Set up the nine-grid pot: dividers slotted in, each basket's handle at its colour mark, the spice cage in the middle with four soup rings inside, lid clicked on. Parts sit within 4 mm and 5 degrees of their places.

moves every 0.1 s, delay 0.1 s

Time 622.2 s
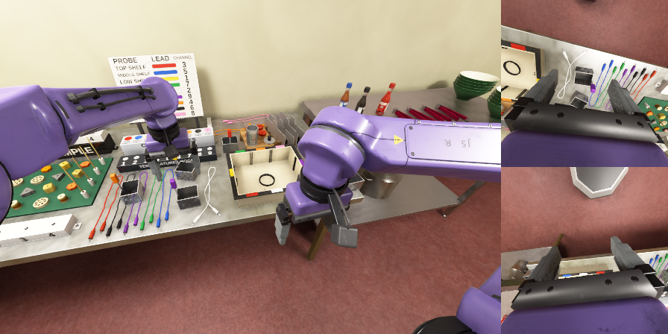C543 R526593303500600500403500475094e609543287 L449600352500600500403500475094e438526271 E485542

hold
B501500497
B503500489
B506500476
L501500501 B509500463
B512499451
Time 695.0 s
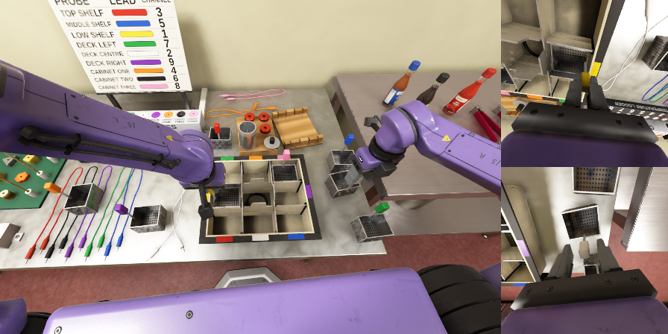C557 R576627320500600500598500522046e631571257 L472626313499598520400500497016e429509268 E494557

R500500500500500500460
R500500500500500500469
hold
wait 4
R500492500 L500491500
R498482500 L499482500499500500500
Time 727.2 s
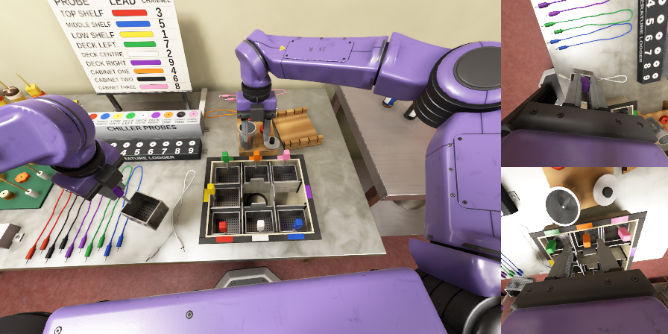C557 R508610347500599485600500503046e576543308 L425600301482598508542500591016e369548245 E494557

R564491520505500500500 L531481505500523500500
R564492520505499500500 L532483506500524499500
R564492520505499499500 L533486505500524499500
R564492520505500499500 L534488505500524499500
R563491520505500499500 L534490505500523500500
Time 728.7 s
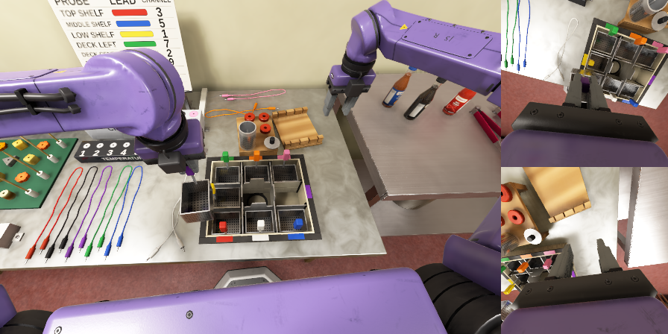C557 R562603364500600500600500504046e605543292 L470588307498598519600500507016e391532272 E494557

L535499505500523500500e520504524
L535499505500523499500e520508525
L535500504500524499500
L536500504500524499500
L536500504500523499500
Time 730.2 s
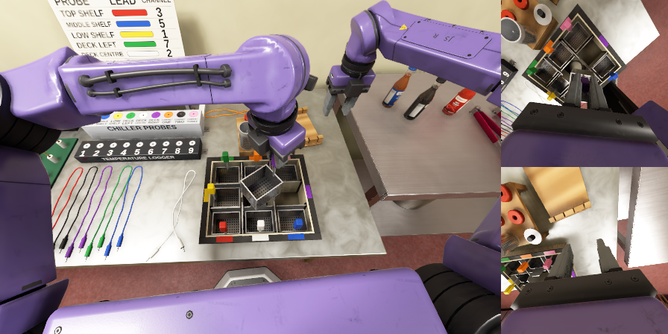C557 R561604364500600500600500504046e605543292 L517590312517598510554500416016e425544298 E494557

L535505504500523500500e532520511
L534507503501524500500
L534509503501523500500
L533513502500523499500
L530516503500522499500
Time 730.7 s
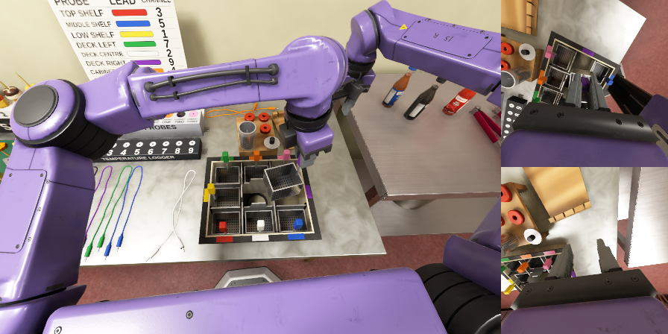C557 R561603364500600500600500504046e605543292 L532593314519598504521500402016e439552301 E494557

L521520502500518499500
L512520501500513500500
L505514500
R499499499
L500501500
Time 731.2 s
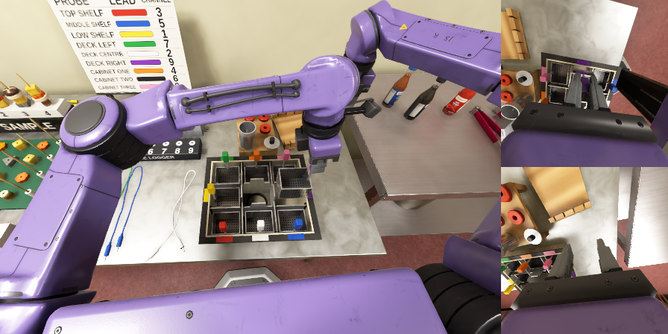C557 R561604364500600500600500504046e605543292 L538600314520598500503500400016e445559302 E494557

hold
hold
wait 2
L499506500
L499512501e499511502
L499521501
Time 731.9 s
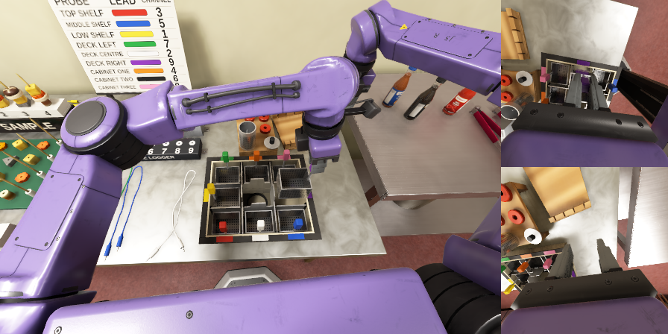C557 R561603364500600500600500504046e605542292 L538601314519598500503500400016e445560303 E494557

L500526500
L500532500
L500536499
L500541500e498525502
L500542500e499526501
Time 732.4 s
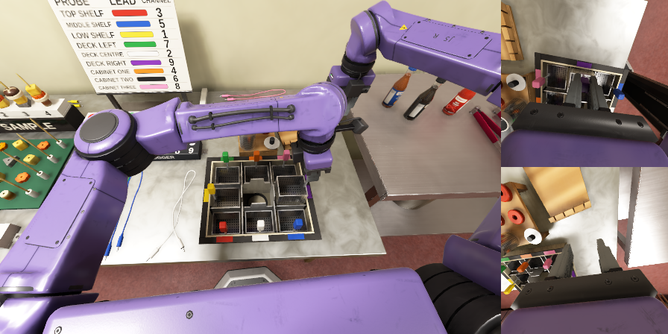C557 R561604364500600500600500504046e605543292 L538614315519598500503500400016e444568304 E494557

L500536500e499522500
L500525499e500514500
Re500497500 L500512499
hold
L499501500
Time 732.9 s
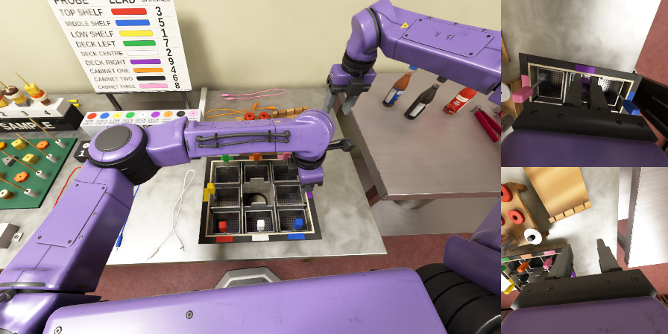C557 R561603364500600500600500504046e605542292 L538625314520598500503500400016e444573304 E494557

hold
hold
L500500500500500500530
hold
L500500500
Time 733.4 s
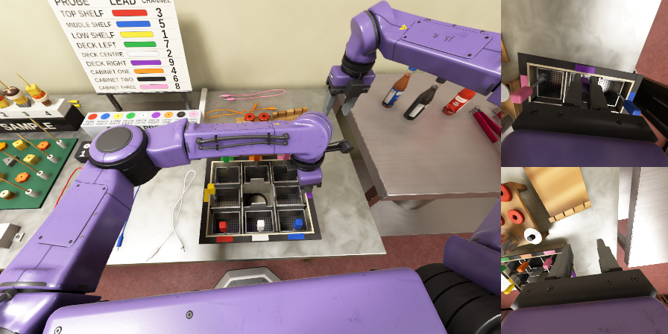C557 R561604364500600500600500504046e605542292 L538626314520598500503500400037e444574304 E494557

hold
hold
hold
R492500500500500500532 L500492500
R481501500 L500484500e499494500
R462502499 L498474500500498500500e500486500
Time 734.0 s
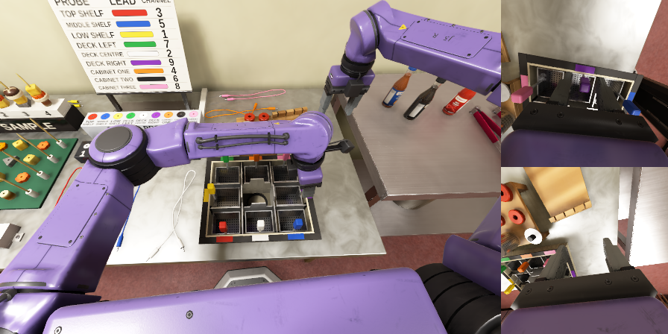C557 R559604364500600500600500504078e603542293 L538624315520598500503500400046e443573304 E494557

R447503498 L493470499499497501500e495483500
R436504497 L479472497499494502500e482479500
R432505497 L463479495498491503500e469482500
R431505498 L448485493498488503500e454483498
R431504498 L440488492497486504500e447484495
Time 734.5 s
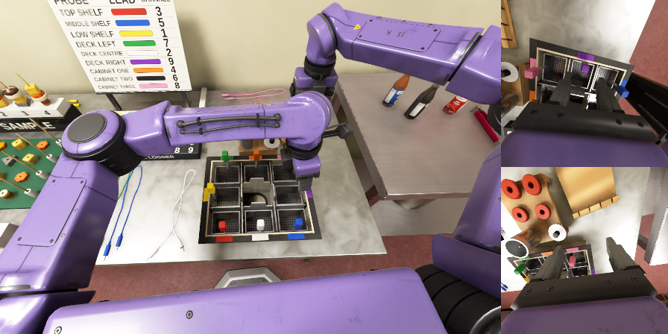C557 R533605363501600500600499504078e589541302 L527613313517598501513499401046e435565304 E494557

R431505498 L436491491497486504500e444485491
R431505498 L435492491497486504500e445486487
R433506497 L435493491497486505500e445487483
R438507497 L435493490497485505500e445486478
R454510498 L435493490498485505500e446488474
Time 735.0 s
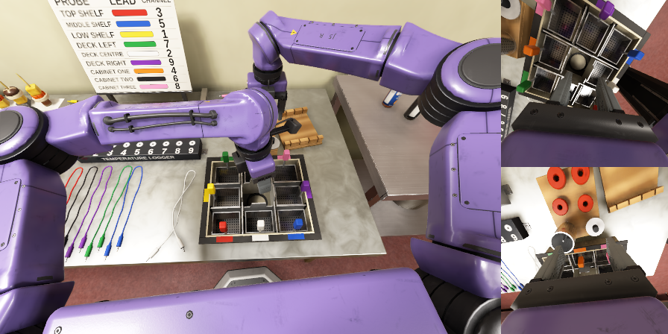C557 R504608362501600499600499504078e568543309 L500610309512599500534496406046e411559298 E494557

R471511500 L435493490498485505500e447490470
R487508500 L435493491498486505500e449492466
R496504500 L436493491498486505500e451493462
L436493491498485505500e453495458
L435492491499485505500e456498455
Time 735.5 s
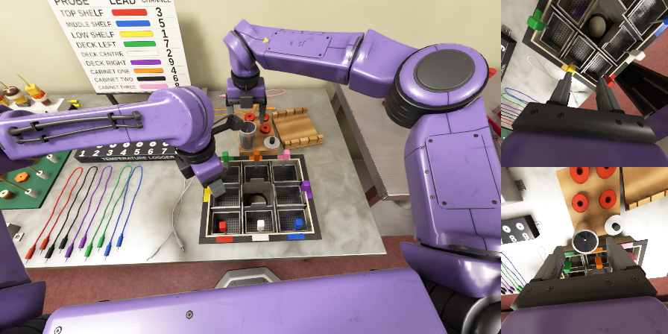C557 R497611362500600500600500504078e562545311 L472606306506600501554497416046e388556283 E494557

L436493491499485505500
L440493492499487504500
L453495493499489503500
L467496495499493503500
L482498497499496502500
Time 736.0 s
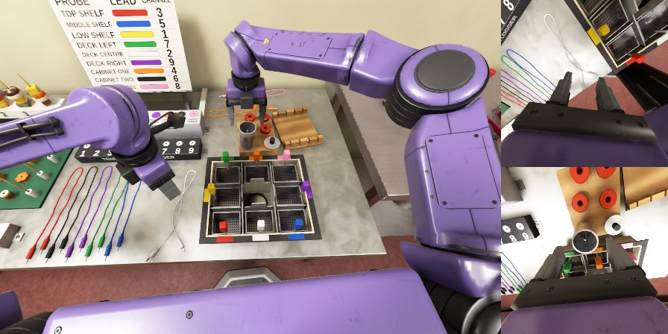C557 R497611362500600500600500504078e563545311 L449604303501600501569499427046e374557265 E494557

hold
hold
hold
R500503500
R501508500
R501517501
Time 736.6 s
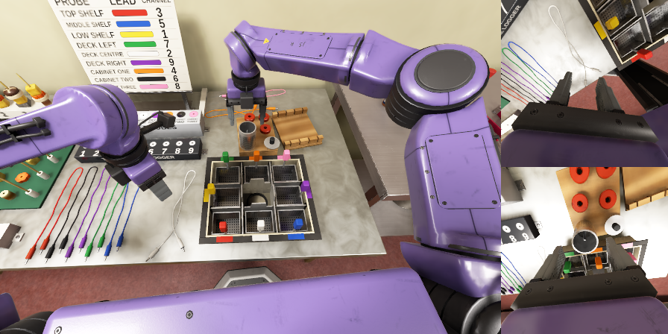C557 R497611362500600500600500504078e562546311 L447604302500600500569500428046e373557263 E494557

R502523501
R501522500
R500517500
R500509500
hold
